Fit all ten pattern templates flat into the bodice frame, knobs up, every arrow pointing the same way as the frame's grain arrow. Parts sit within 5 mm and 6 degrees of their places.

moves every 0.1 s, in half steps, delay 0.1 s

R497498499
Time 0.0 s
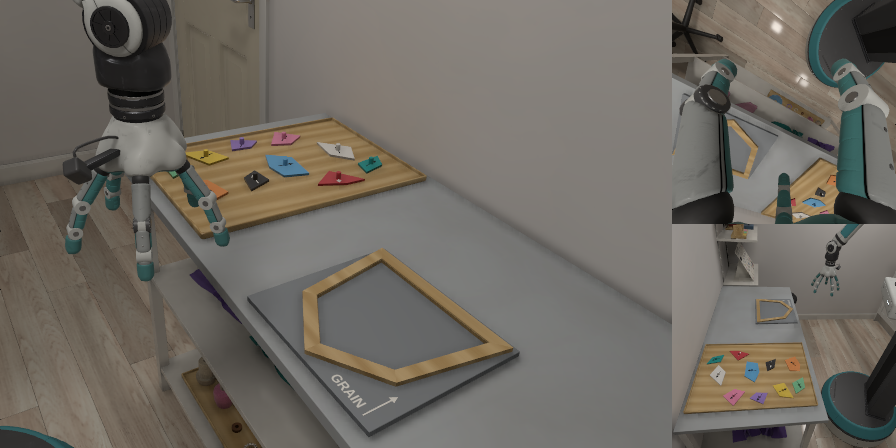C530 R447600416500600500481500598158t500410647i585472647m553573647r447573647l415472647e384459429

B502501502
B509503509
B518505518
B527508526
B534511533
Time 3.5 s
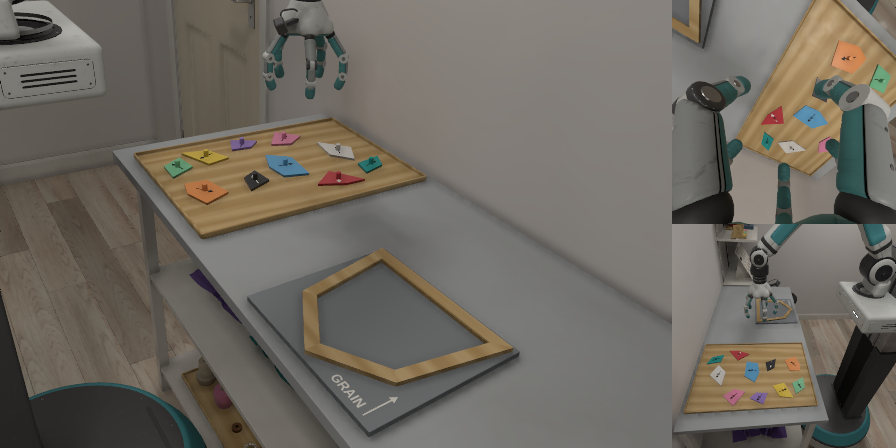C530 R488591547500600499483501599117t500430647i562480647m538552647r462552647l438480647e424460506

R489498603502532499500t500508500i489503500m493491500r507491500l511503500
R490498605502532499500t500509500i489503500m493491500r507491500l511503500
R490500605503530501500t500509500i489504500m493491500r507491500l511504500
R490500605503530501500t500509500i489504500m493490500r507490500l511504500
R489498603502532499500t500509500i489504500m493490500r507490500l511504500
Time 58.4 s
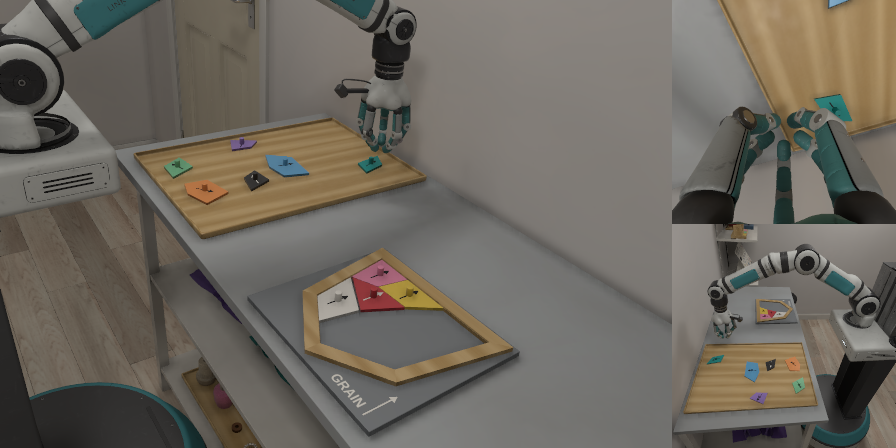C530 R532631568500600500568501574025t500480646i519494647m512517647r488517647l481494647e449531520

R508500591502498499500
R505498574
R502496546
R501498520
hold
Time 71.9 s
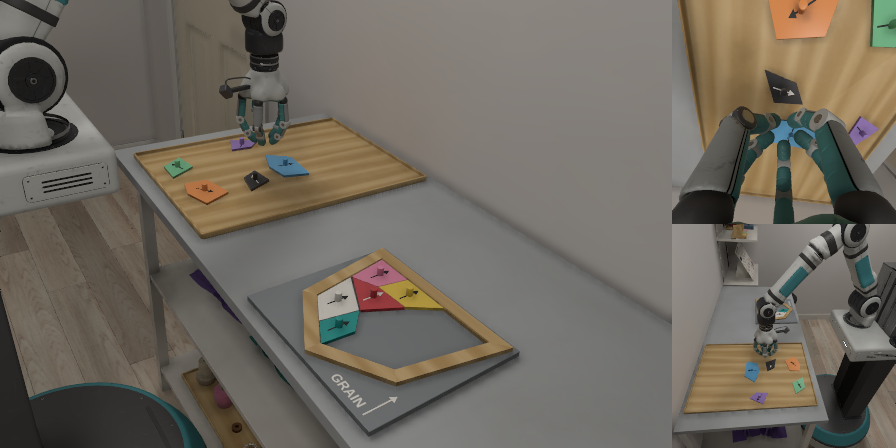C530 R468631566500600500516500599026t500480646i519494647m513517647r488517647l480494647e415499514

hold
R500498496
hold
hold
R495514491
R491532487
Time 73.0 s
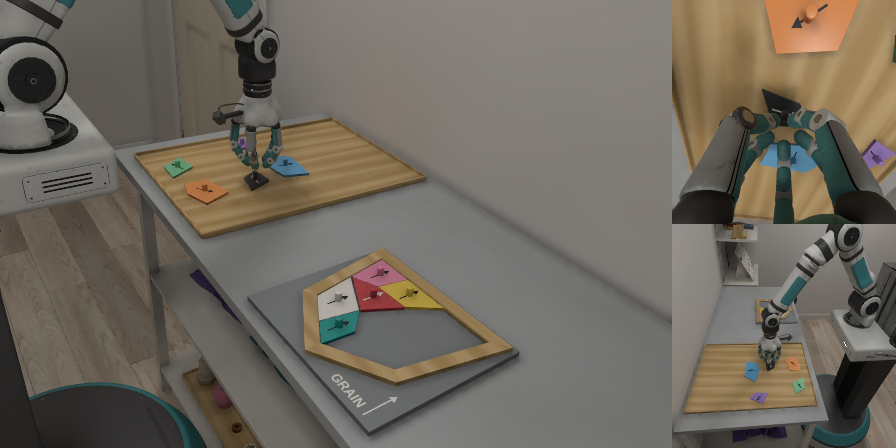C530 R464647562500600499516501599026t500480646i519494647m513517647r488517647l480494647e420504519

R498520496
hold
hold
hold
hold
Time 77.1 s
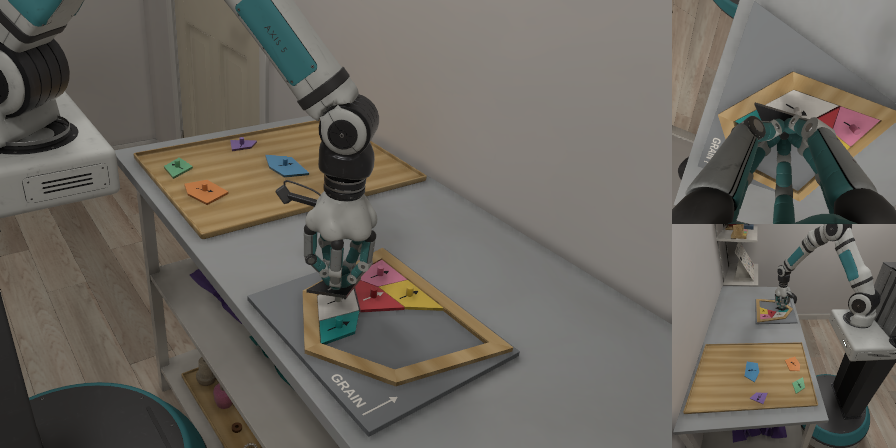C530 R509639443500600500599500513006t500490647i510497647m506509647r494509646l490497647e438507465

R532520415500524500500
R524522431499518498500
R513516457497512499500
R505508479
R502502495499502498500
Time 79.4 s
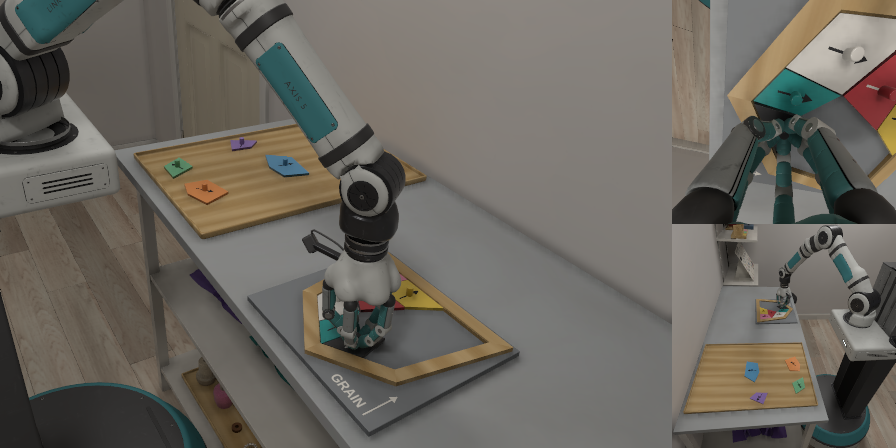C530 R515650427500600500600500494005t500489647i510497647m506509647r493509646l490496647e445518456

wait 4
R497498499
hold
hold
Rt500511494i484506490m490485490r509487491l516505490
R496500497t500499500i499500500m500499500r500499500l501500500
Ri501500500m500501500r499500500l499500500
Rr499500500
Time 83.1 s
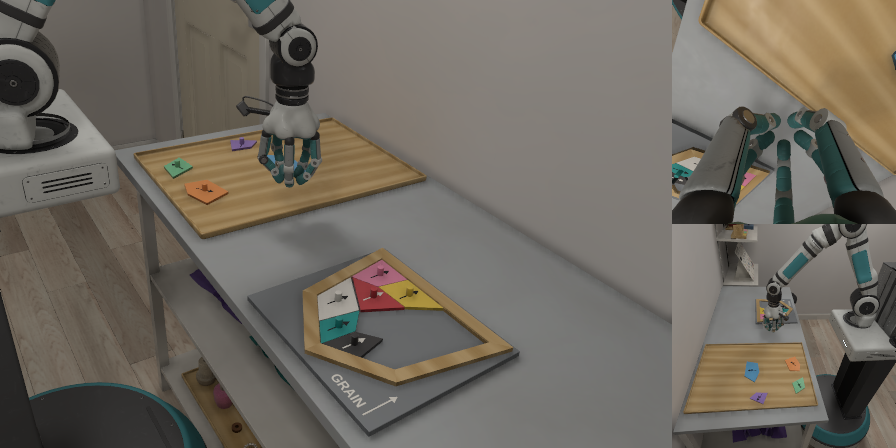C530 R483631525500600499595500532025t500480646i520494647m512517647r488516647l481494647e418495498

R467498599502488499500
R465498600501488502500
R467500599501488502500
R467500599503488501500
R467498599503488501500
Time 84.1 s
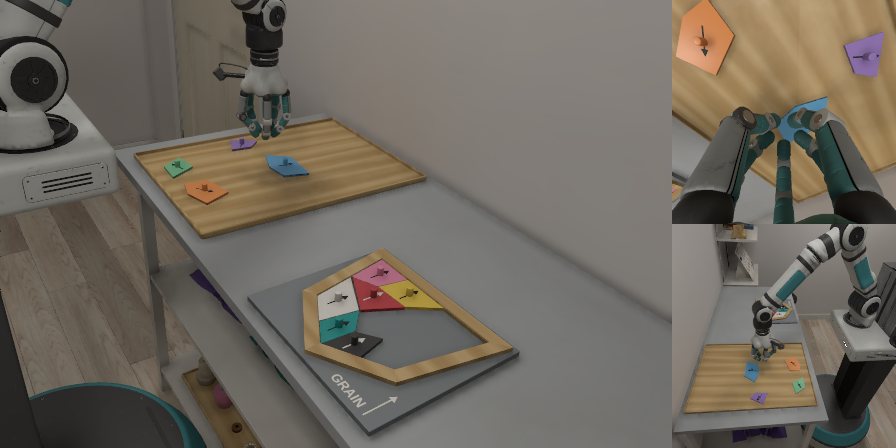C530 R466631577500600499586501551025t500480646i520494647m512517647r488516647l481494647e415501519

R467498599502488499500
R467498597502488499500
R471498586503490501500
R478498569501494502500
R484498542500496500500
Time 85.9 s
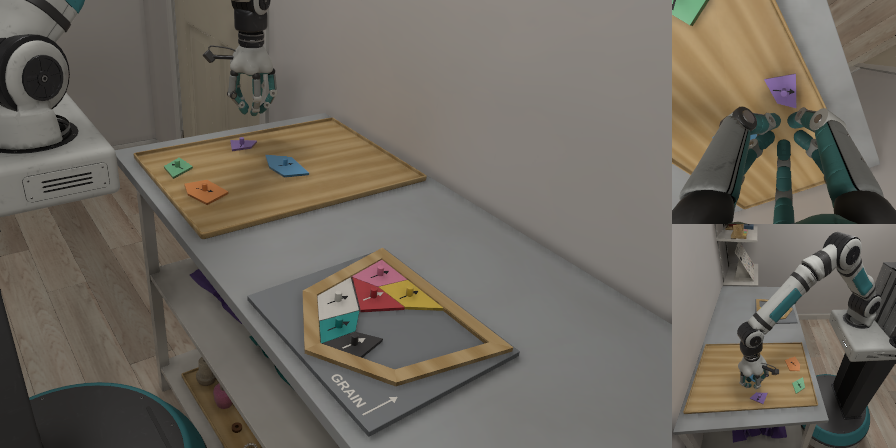C530 R455632609500600500579500562025t500480646i520494647m512517647r488516647l481494647e413512536

R477554494
R471568497
R476568497
R485558497
R493538495
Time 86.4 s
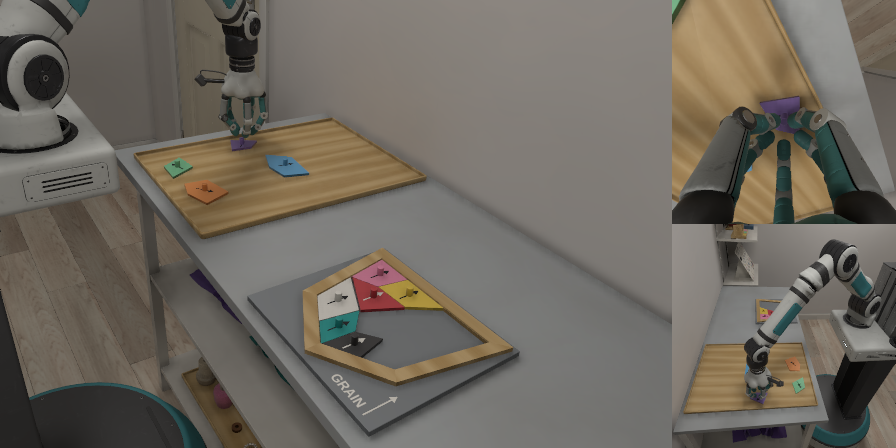C530 R450647609500600499579500562025t500480646i520494647m512517647r488516647l481494647e414516541

R498518496
R501506497
hold
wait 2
R497498499t500503500i496501500m498497500r502497500l504501500
R496498500t500505500i495501500m497495500r503496500l505502500
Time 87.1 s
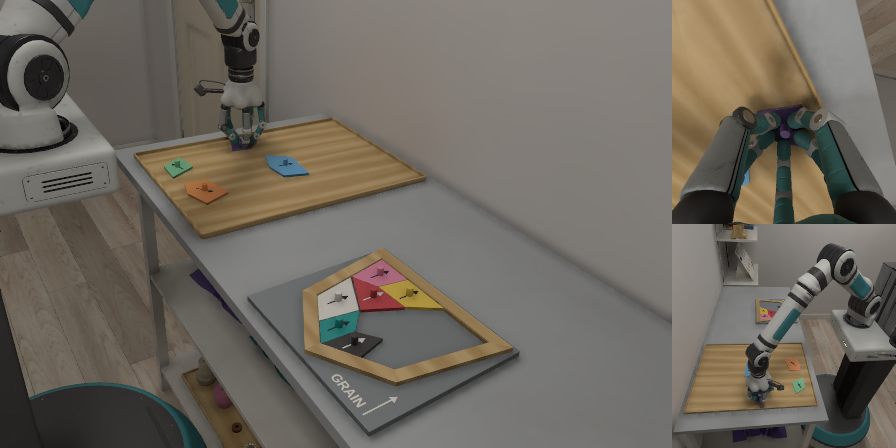C530 R450651609500600500579500562025t500480646i520494647m512517647r488516647l481494647e415519543

Ri494501500m497495500r503496500l506502500
Rt500505500i494502499m496495499r504495499l506502499
Rt500505500i494502499m496495499r504495499l506502499
Rt500505500i495502500m496496500r503496500l506502500
Rt500505500i499500500m497496500l501500500
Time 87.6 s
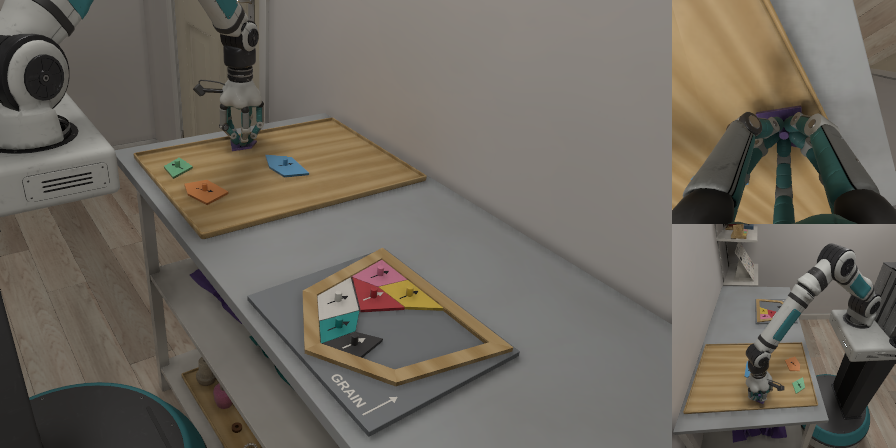C530 R449651609500600500579500562010t500487647i512496647m508511647r492511647l488496647e414519543

Rt500504497i494502496m496495496r504495496l506502496
R501490497t500512492i483506488m490486488r511485488l517506488
R500478496t500519486i474509479m484478479r516478479l527509479
R502460490t500520486i473509478m483477478r517477478l528509478
R506450481t500519487i473509480
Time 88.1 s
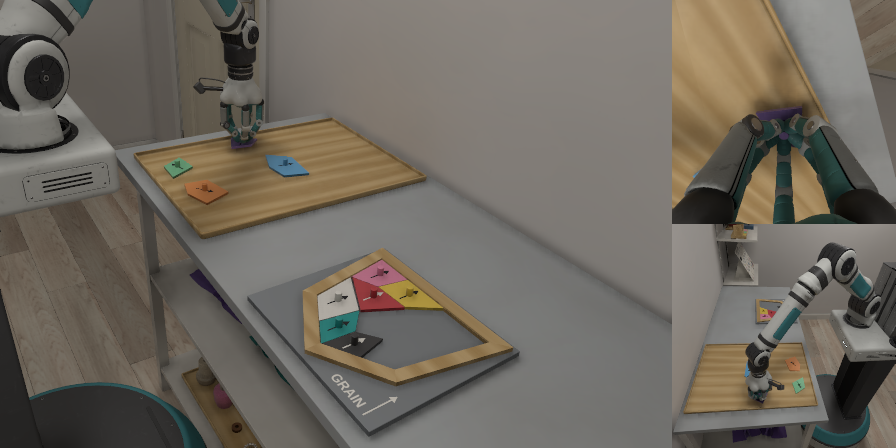C530 R449648609500600500579500562006t500489646i510497646m507509646r494509646l490497646e414516541

R518446457500504500500l527509479
R529452430500508500500
R537468408501512502500
R540486397500514500500
R543496393500516500500
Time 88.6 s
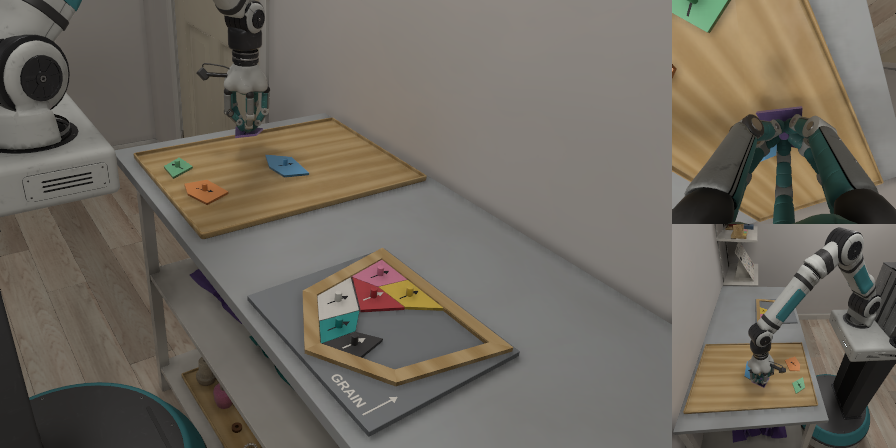C530 R456638592500600500583500556006t500489646i510497646m506509646r494509646l490497646e414506528

R544498395500516500500
R543498393500516500500
R543498393497514499500
R543498393497514499500
R543498393500514500500
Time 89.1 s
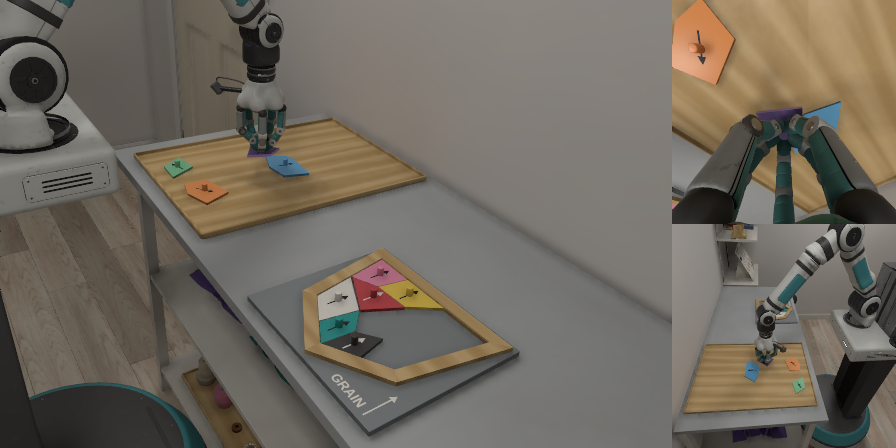C530 R468638565500600500590500544006t500489646i510497646m506509646r494509646l490497646e418500515

R543498393500516500500
R543498393499516498500
R543498393499516498500
R542498392498514501500
R543498393498514501500
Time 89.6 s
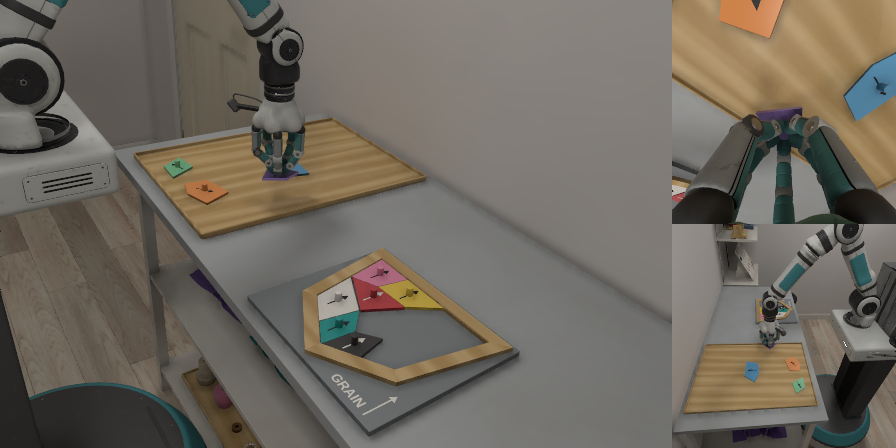C530 R480638537500600501595500531006t500489646i510497646m506509646r494509646l490497646e422498502

R543500393499516498500
R543500393499516498500
R543498393497516499500
R544498395498514501500
R542498396500514500500
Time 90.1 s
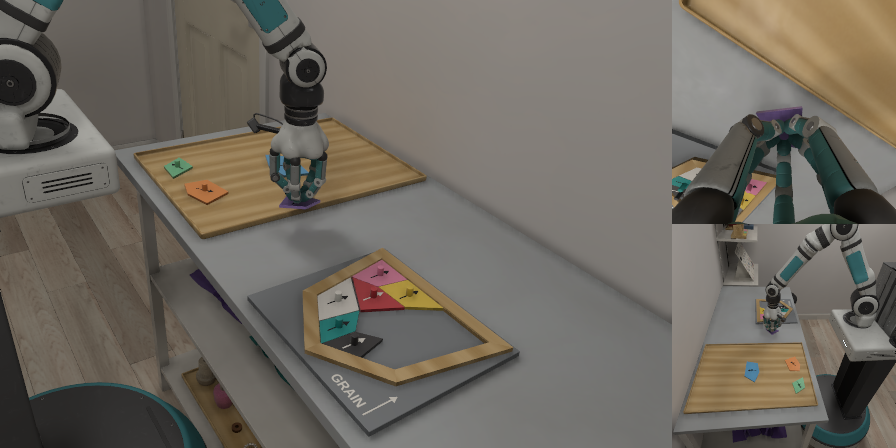C530 R491638508500600500599500517006t500489646i510497646m506509646r494509646l490497646e427498491

R541498394499516498500
R543498393497516499500
R544500395497514499500
R544500395499514498500
R541498394499516498500
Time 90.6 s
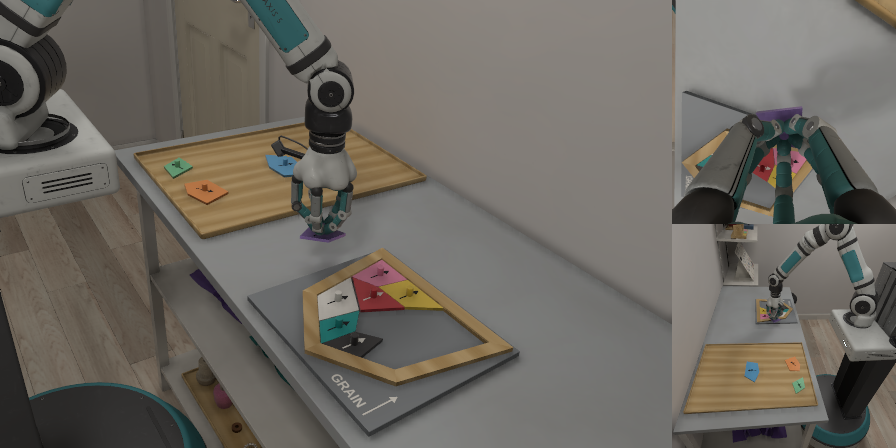C530 R503638480500600500600500504006t500489646i510497646m506509646r494509646l490497646e433502480

R541498394500516500500
R542498396500516500500
R542498396497514499500
R541498394497514499500
R542502396500516500500
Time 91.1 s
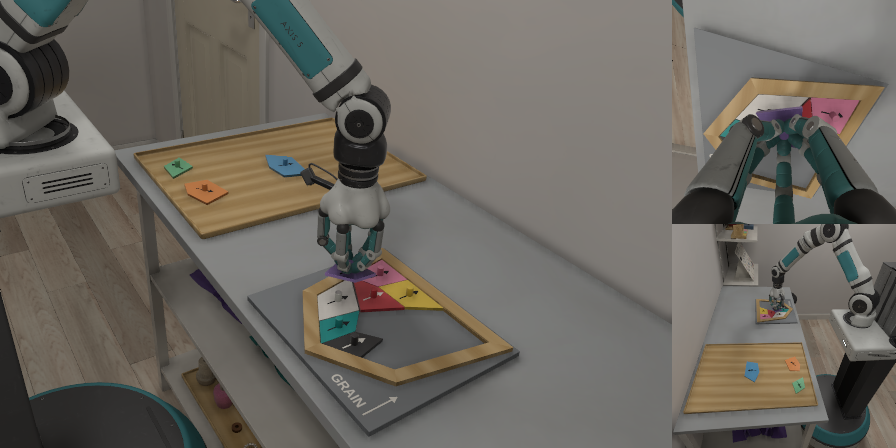C530 R515638452500600500599500489006t500489646i510497646m506509646r494509646l490497646e441509467

R542508396500516500500
R540514397499514498500
R535518409499512498500
R527522427497510499500
R517516455
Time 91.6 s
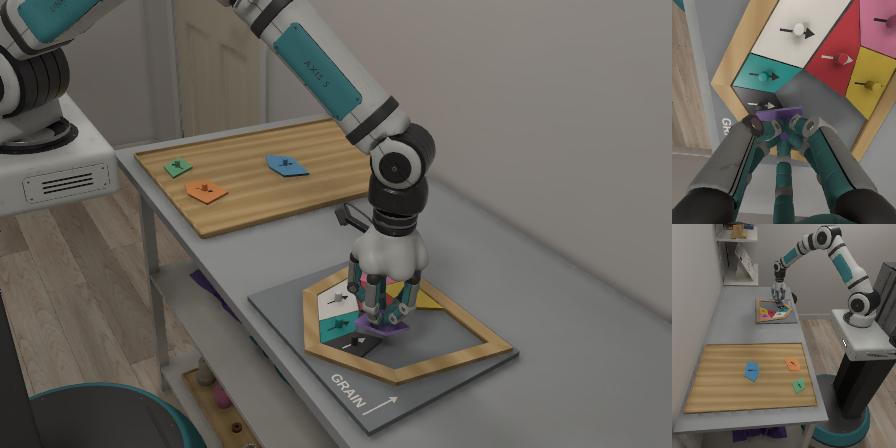C530 R526642426499600501597501477006t500489646i510497646m506509646r494509646l490497646e449522455

R507508478499502498500
R502502495
hold
hold
hold
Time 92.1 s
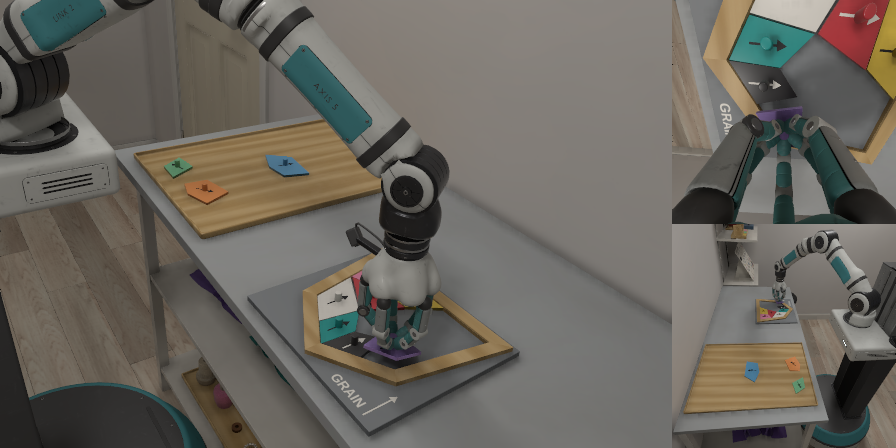C530 R528644421500600500597500475006t500489646i510497646m506509646r494509646l490497646e450524454

hold
hold
R495496503
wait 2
R498498501
Rt500518488i474508479m485477479l527510478
hold
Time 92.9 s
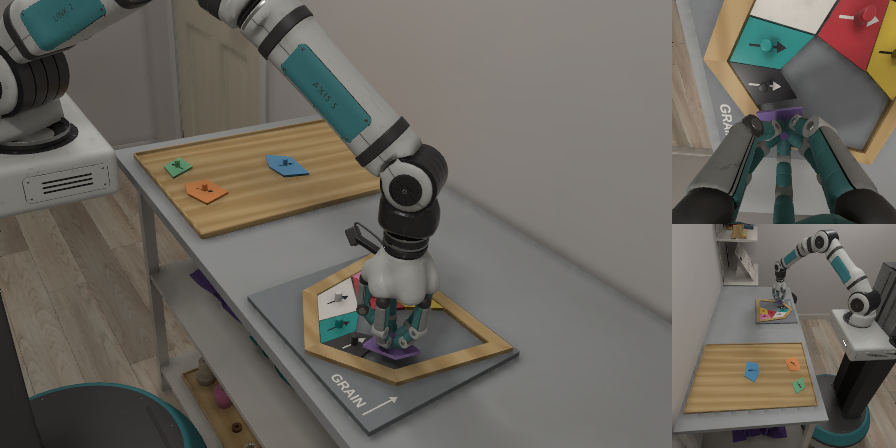C530 R528644422500600500597500475006t500489646i510497646m506509646r494509646l490497646e450524454

R499504503500496500500
R499514503500492500500
R499520503500492500500
R498518501
R498514501
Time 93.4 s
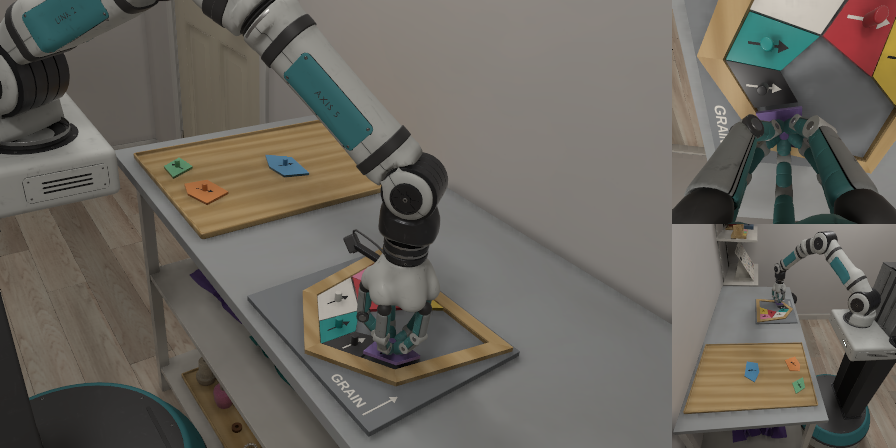C530 R528648422500600500598501479006t500489646i510496646m507509646r494509646l490497646e451526453

R497508499
R496506497
R494502497
R494500497
hold
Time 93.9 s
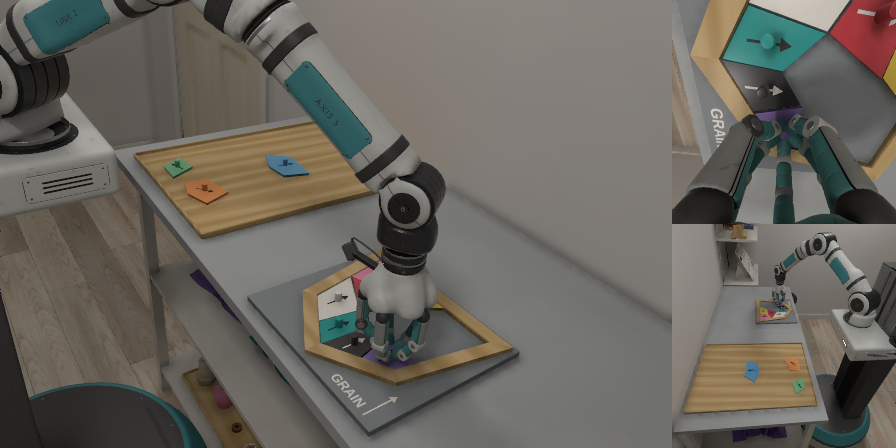C530 R527650421500600500598500479006t500489646i510497646m507509646r494509646l490497646e451527453

hold
Rt500515490i478507484m487481484r514481484l522508483
R498500501t500506497i491503495m495492495r506492495l509503495
Rt500499500i499500500m500501500r500501500l499500500
Ri501500500
Rt500500499m500500499r500501499
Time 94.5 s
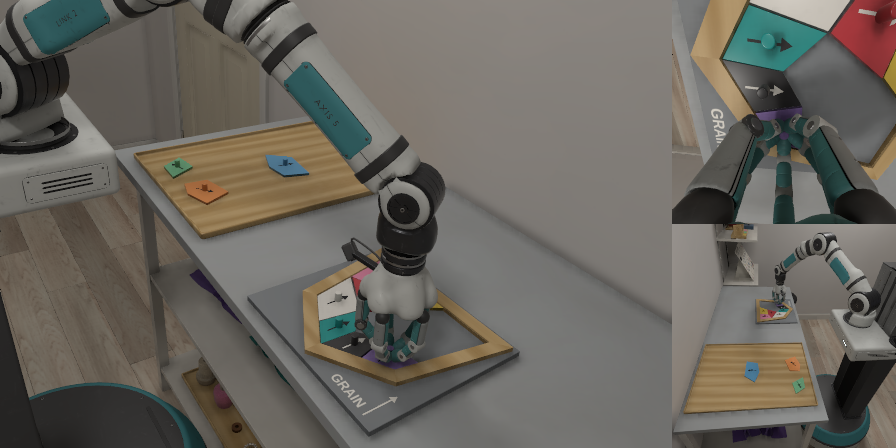C530 R527650421500600500598500479009t500488646i512496647m507510646r493510646l489496646e451527453

R497498499t500500499i500500499m500500499r500500499l500500499
R497488499t500498499i502499499m501502499r499502499l498500499
R496474502t500493500i506498499m504505500r496505500l493498500
R494454506t500492500i508498500m504506500r495506500l492497500
R488438516t500495501i506498501r496505501l494498501
R471430536i503499501m501502501r498502501
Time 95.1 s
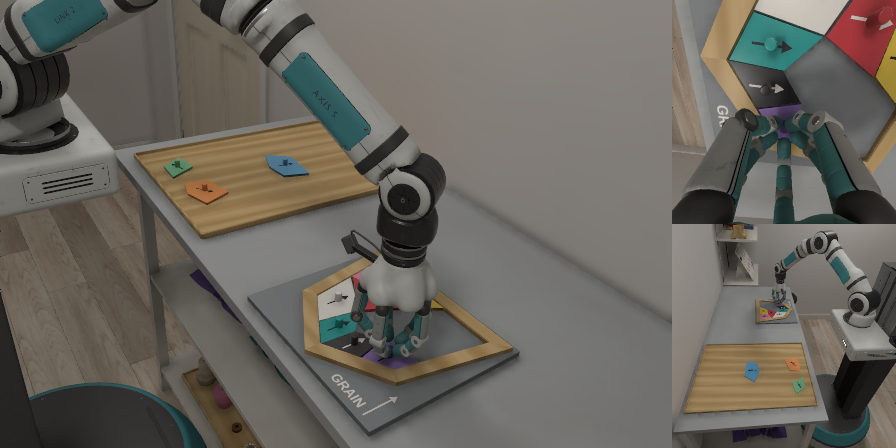C530 R527643422500600500598500479022t500480646i518494646m511515646r489515646l482494646e448522455

R458434557500498500500
R446452574
R439472585500498500500
R436486588
R436494588501496502500
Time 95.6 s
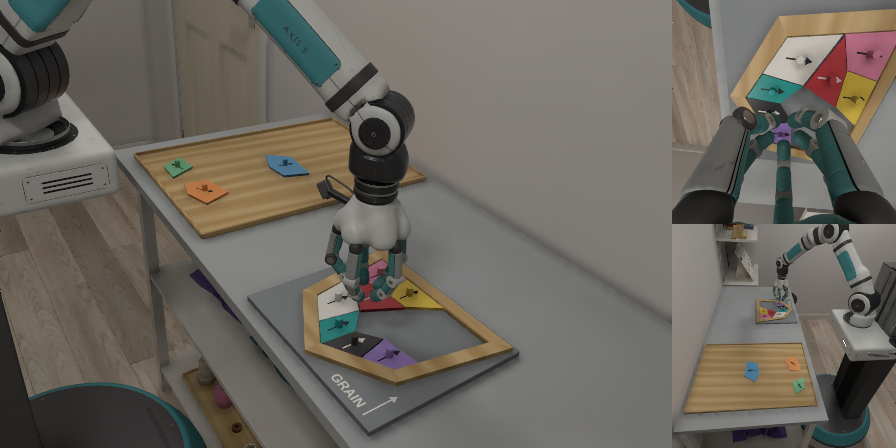C530 R514631440501600500598499481024t500480646i520494646m512516647r488516647l480494646e436505465

R435498587
R435498587
R436498588500498500500
R436498588500496500500
R437498586
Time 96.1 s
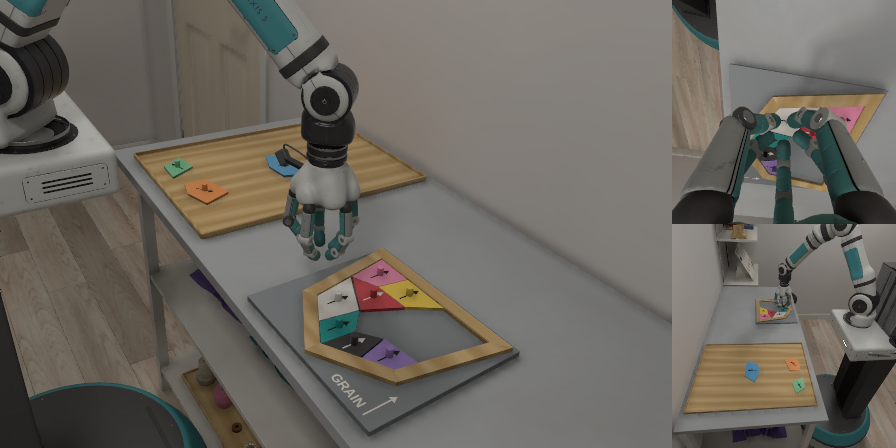C530 R498631463500600499599500483024t500480646i520494646m512516647r488516647l480494646e424497476

R437498586503498501500
R437498586503496501500
R435498587
R437498586
R437500586500498500500
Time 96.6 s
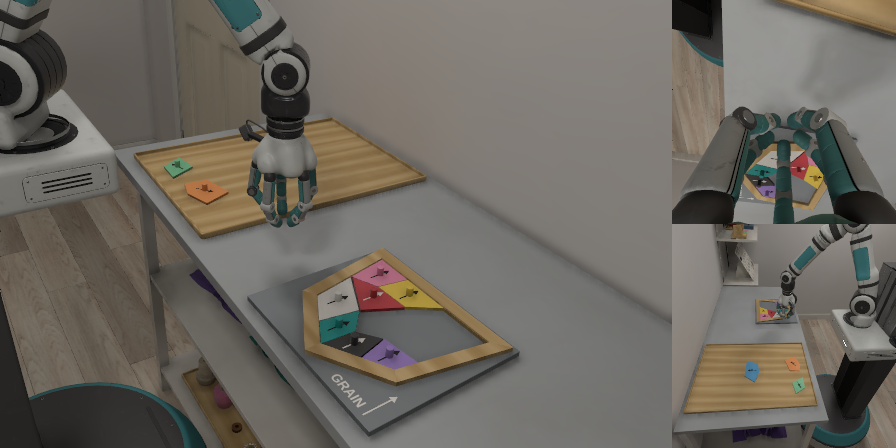C530 R481631487500600500599500486024t500480646i520494646m512516647r488516647l480494646e413491484

R438500587500496500500
R438498587503496501500
R437498586
R437498586503498501500
R437498586
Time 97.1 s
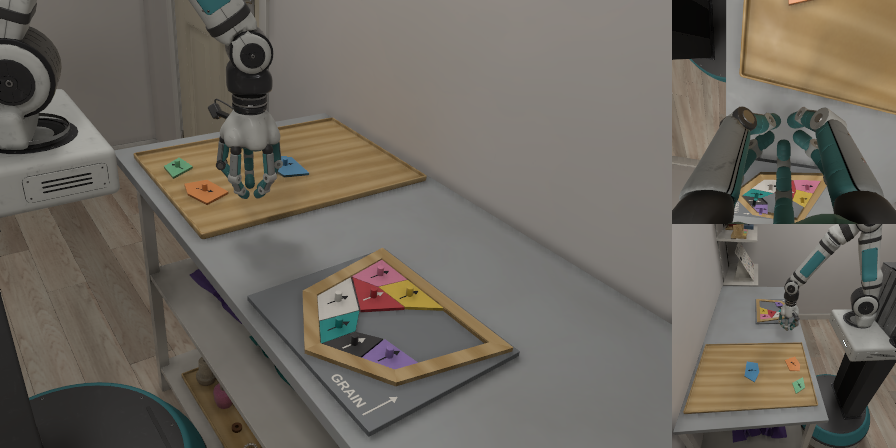C530 R464631510500600500599500488024t500480646i520494646m512516647r488516647l480494646e403489490

R439498586501496502500
R439500586
R439500586
R439498586503498501500
R439498586503496501500
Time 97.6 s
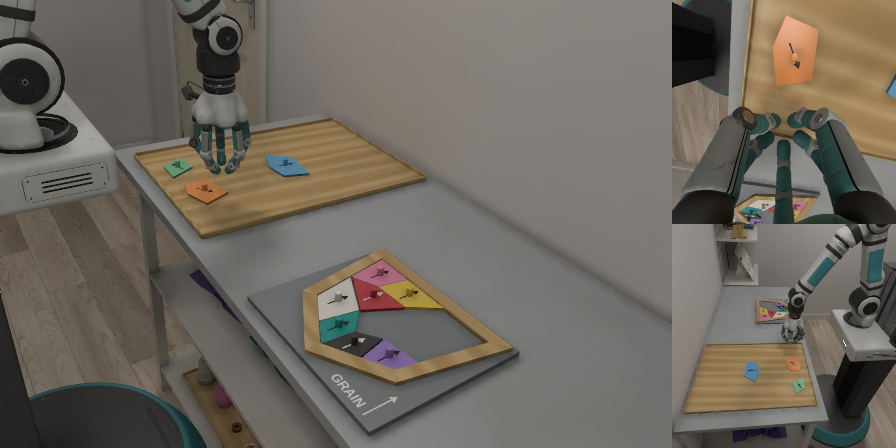C530 R449631531500600499599500490024t500480646i520494646m512516647r488516647l480494646e399488494

R438498587
R438498587503498501500
R439498586503496501500
R440498584
R447498576501498502500
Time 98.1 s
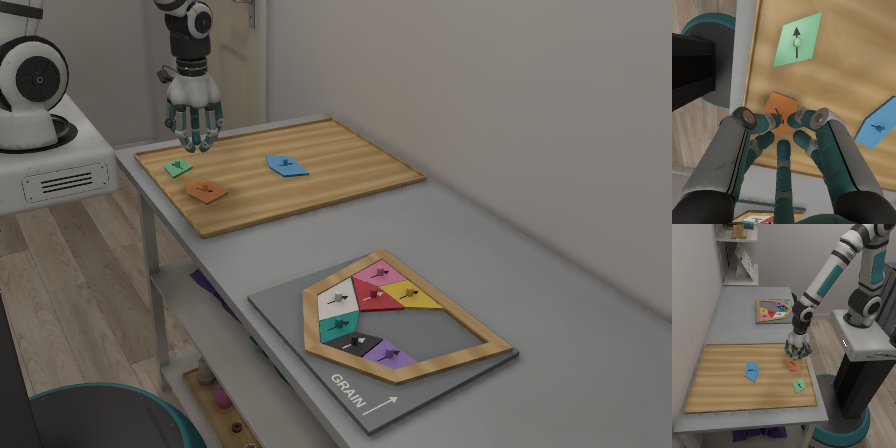C530 R431631557501600500600499493024t500480646i520494646m512516647r488516647l480494646e395489503

R456498562
R474498541
R488498520
hold
hold
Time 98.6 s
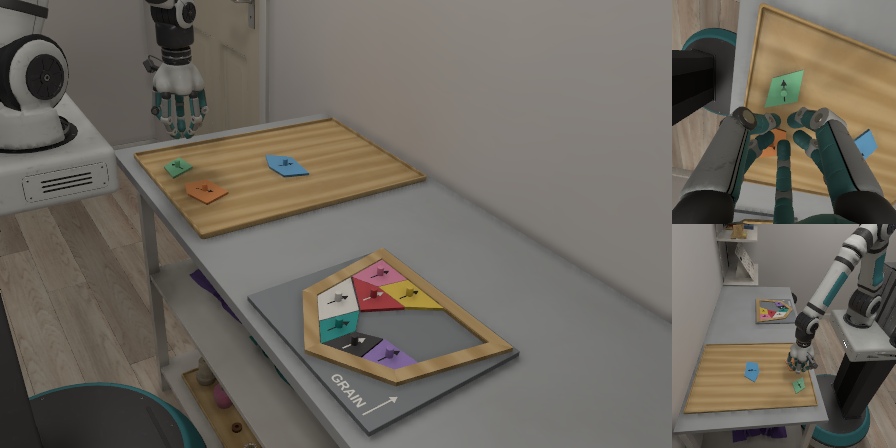C530 R422631569500600500600500494024t500480646i520494646m512516647r488516647l480494646e395491508

hold
hold
hold
R502500495
hold
hold
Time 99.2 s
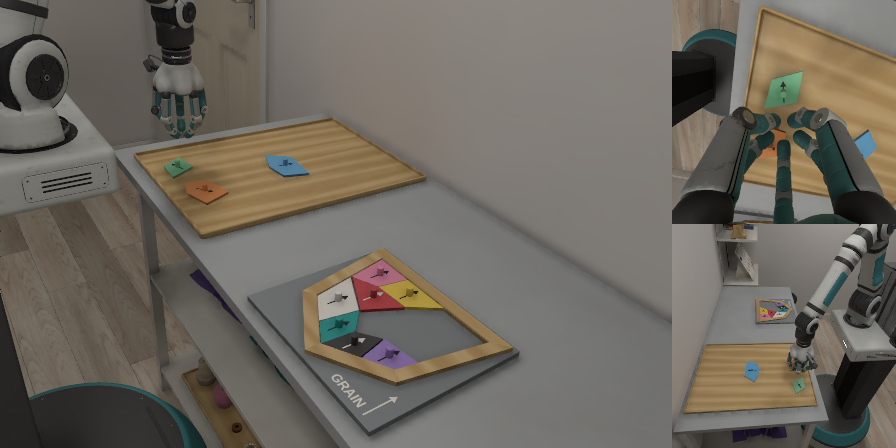C530 R423631568500600500600500494024t500480646i520494646m512516647r488516647l480494646e395491508

hold
R495514503
R488532507
R482554512
R478566514
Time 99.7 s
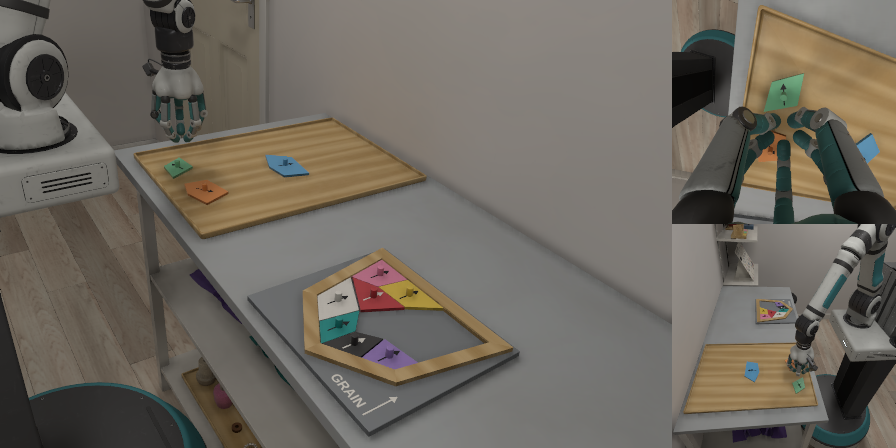C530 R421636569500600500600500494024t500480646i520494646m512516647r488516647l480494646e396493514

R482568509
R489558506
R495538503
R497520499
hold
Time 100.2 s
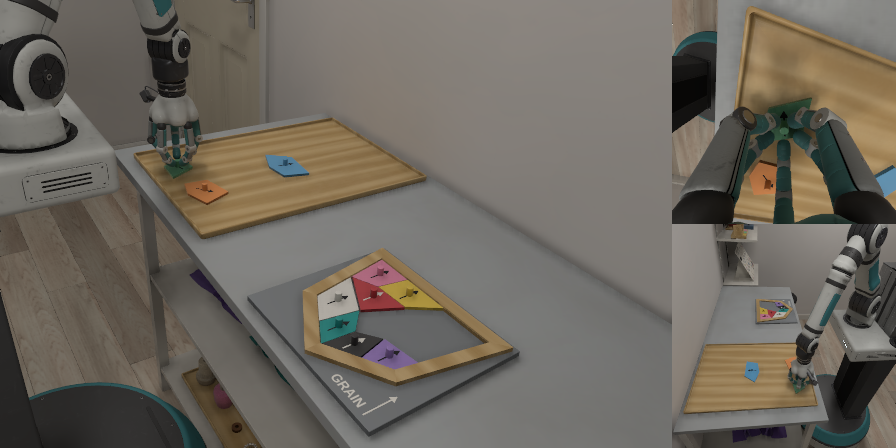C530 R418650572500600500600500494024t500480646i520494646m512516647r488516647l480494646e399499525

R501500497
hold
hold
R499500498t500501500i499500500m499499500r501499500l501500500
Rt500505500i496501500m497496500r503496500l505501500
R499500498
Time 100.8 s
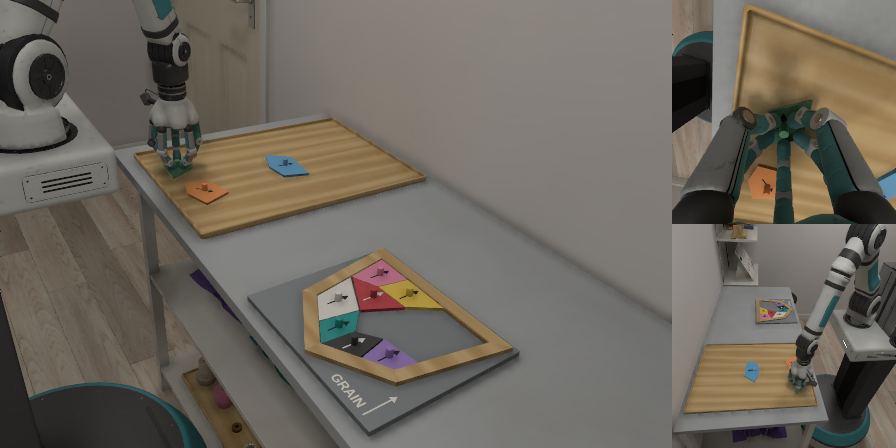C530 R418651572500600500600500494024t500480646i519494646m511516647r488516647l480494647e400500526

Rt500505500i496502500m497496500r503496500l505502500
Rt500505500i496502500m497495500r503496500l505502500
Rt500505500i496502500m497496500r503496500l505502500
Rt500505500i495501500m497495500r503496500l505502500
R499496498t500500499i495501500m499499499r504495500l506502500
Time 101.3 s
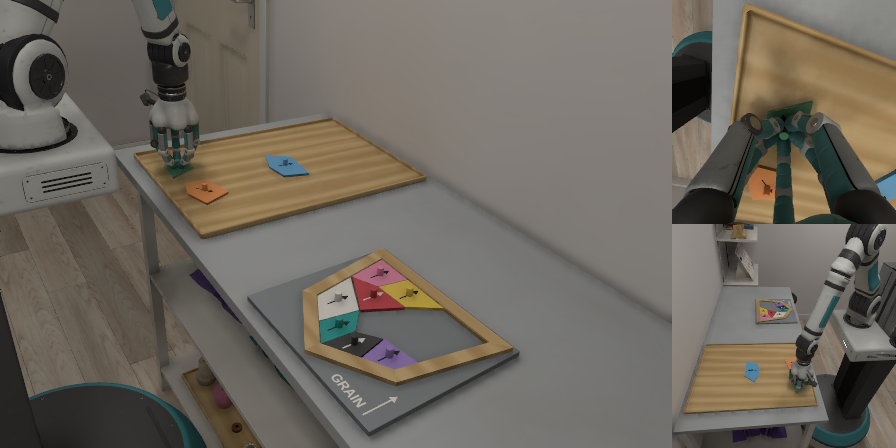C530 R418651572500600500600500494010t500488647i514496647m508511648r492511647l487496647e400500526

R499490498t500499499i495501500r501499499l501500499
R501480497t500503499i498501499m497496498r502497498l504501498
R504462491t500512495i487505492m490487492r508488491l514505491
R511448483500504500500t500519490i478508483m485479484r515480483l524508483
R529446464500510500500t500517490l523507484
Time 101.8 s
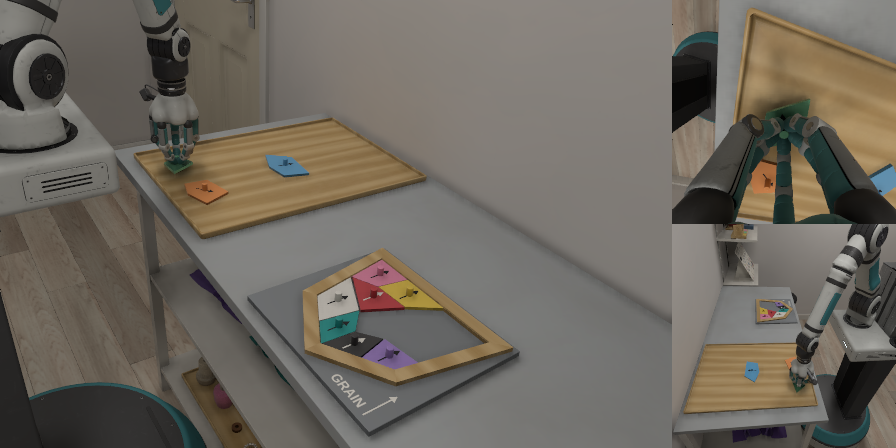C530 R418646571500600500600500494007t500489647i511496647m507509647r493509647l489497647e398496520

R547454443500518500500i480506485r514481484
R562470424500526500500i480506486
R568486414500530500500t500518488i478507484m484478481r515479482l524507482
R571496412499532498500t500520487i475508482m483476479r517477480l527508480
R574498413499534498500t500521485i473509479m481474475r518475477l529509477
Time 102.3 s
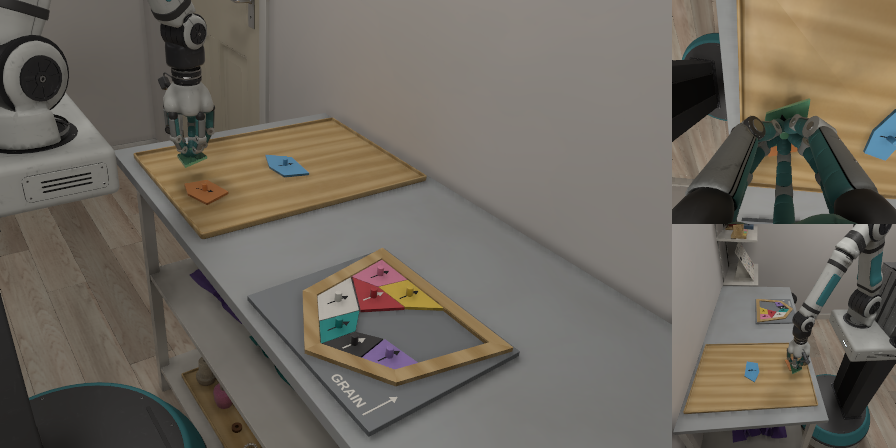C530 R433638554499600501596501473006t500490647i510497646m506509647r494509647l490497647e400491505

R573500411499534498500
R573500411499532498500
R573498411497532499500
R573498411497534499500
R573500411499534498500
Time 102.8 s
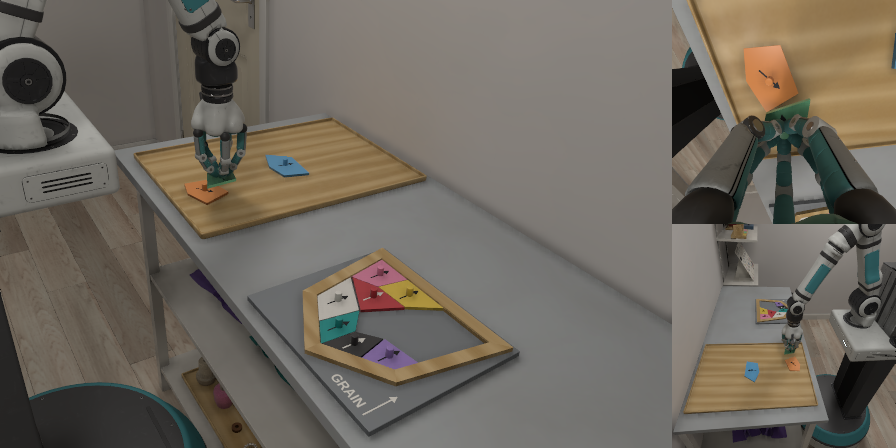C530 R452637531500600500584501445005t500490646i510497646m506509647r494509647l490497647e406491497

R573500411499534498500
R576500412499534498500
R576500412497534499500i474508480l528509478
R573500411497532499500
R573500411500532500500
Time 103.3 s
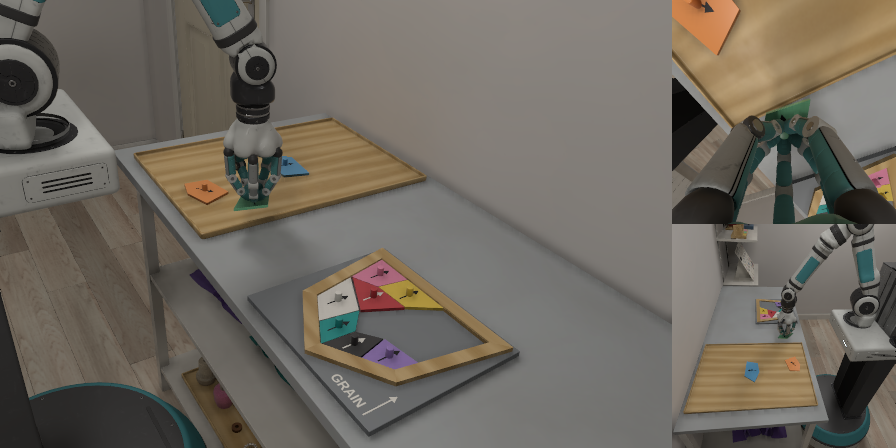C530 R472638508500600500562500422005t500490646i510497646m506509647r494509647l490497647e416493490

R574500413499534498500
R574500413497534499500
R573498411497534499500
R573498411499534498500
R571500412499534498500
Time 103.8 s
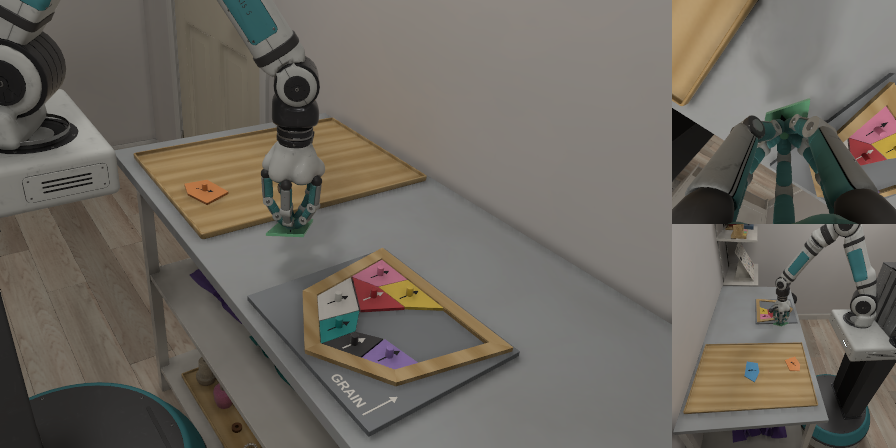C530 R491638485500600500536500407005t500490646i510497646m506509647r494509647l490497647e427498482

R572500414500532500500
R572498414500532500500t500520487i477508484m482476478r516478481l526508481
R572498414499534498500t500516490i483506489m485480483r513482486l521506486
R569498413497534499500
R569498413497532499500m485479482
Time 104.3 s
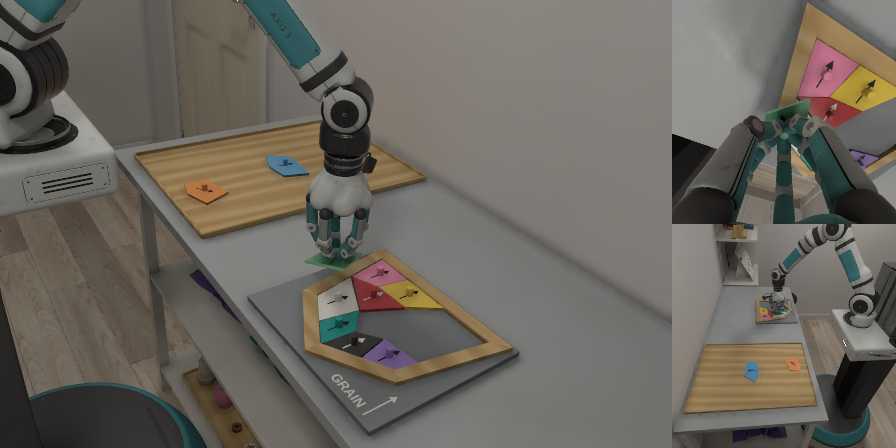C530 R509638464500600501508501400006t500490646i511497646m506509647r494509647l490497647e436505474

R570500415499532498500r514482485l521507486
R570502415499534498500
R570506415499534498500
R569512416499530498500t500518489i481506488m484478481r514481484l522507485
R560520425499526498500t500520487i479507485m482476478r516478481l525508482
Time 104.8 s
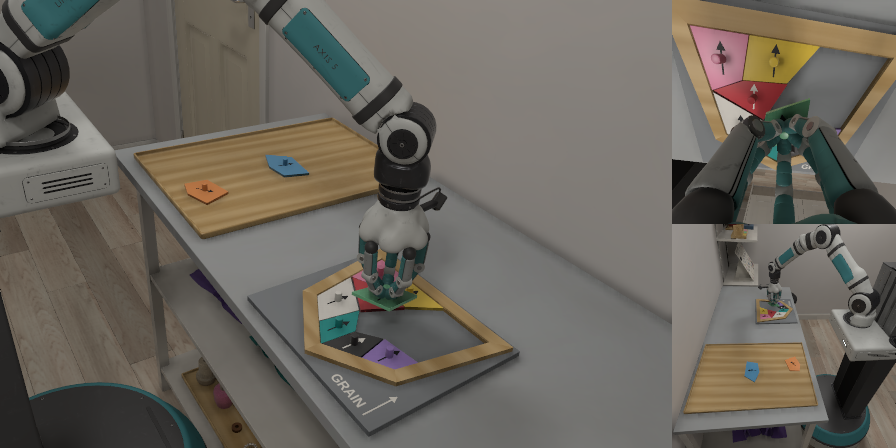C530 R530639439500600501475500403006t500489646i511497646m506509647r494509647l490497647e450522461

R550522440499520498500t500518488i481506487m483477480r515480483l523507484
R529516462499512498500t500520487i479507485m482476478r516479482l525508482
R514510484t500518488i481507487m483477480r515480484l523507484
R503502496t500517489i483506489m484479482r513482486l520507486
hold
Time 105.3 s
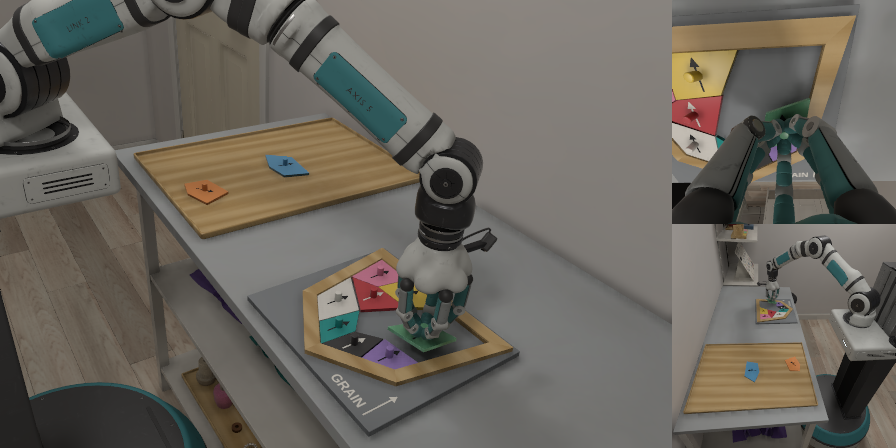C530 R540644428500600500463500407006t500489647i511497647m506509647r494509647l490497647e456532456

Rr513482485
R497498499
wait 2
R496496502
R495496503500502500500
hold
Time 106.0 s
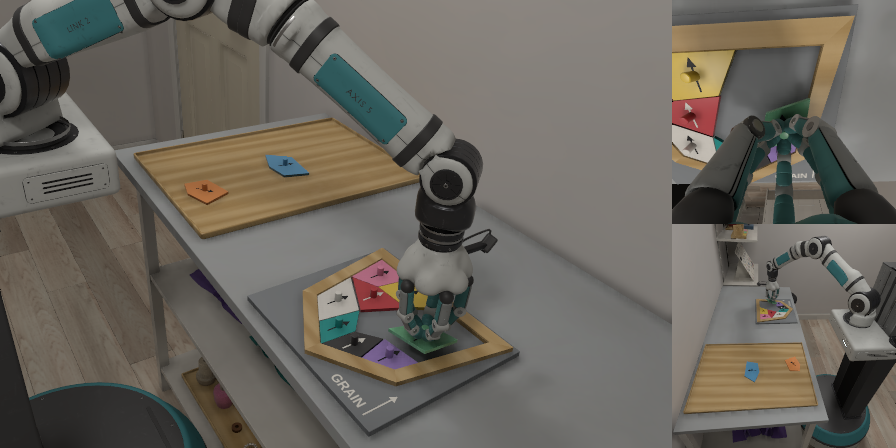C530 R540644428500600500463500407006t500489647i511496647m506509647r494509647l490497647e456531456

R496498502500500500500
R498498501
Ri484506490m483479481
R498502501500504500500
R497510499500514500500
R497516499500516500500
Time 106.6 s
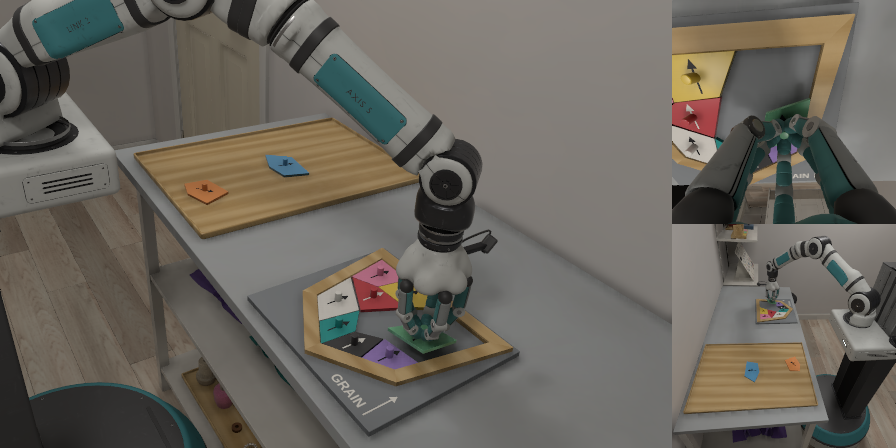C530 R540645428500600500458500409006t500489647i511497647m506509647r494509647l490497647e456532456

R497518499
R498514501
R498510501
R496506500
R494504497
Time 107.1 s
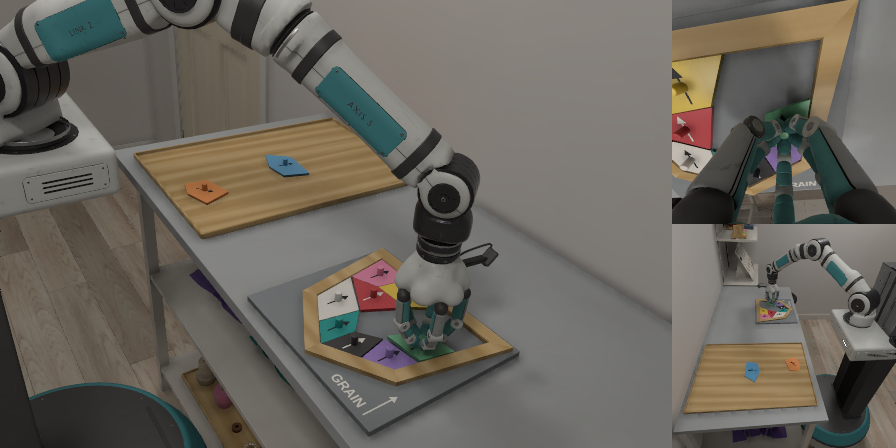C530 R540649428500600500455500411006t500489647i511497647m506509647r494509647l490497647e457534456

R494500494
hold
Rt500519487i483506489m483477479r514481484l521507485
Rt500521486i481507487m481475476r516479482l524507483
Rt500523484i478508484m480473473r517477479l526508480
R497500499t500512493i488504493m489485488r509488491l514505491
